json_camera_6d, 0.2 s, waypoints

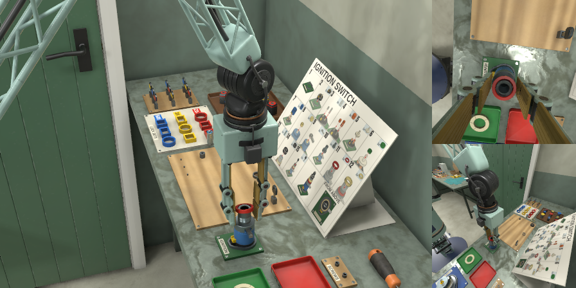R 64 152 1300, 2 84 54, 96 -16 22, 49. Base. Camera 938, -2 -83 -55
{"arm": {"position": [0.064, 0.152, 1.300], "rotation": [-0.273, -0.514, 0.813, 0.962, -0.162, 0.221], "gripper": 0.049}, "base": [0.000, 0.000, 0.000]}

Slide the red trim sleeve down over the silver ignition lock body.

{"arm": {"position": [0.063, 0.144, 1.298], "rotation": [-0.270, -0.438, 0.858, 0.962, -0.161, 0.220], "gripper": 0.052}, "base": [0.000, 0.000, 0.000]}
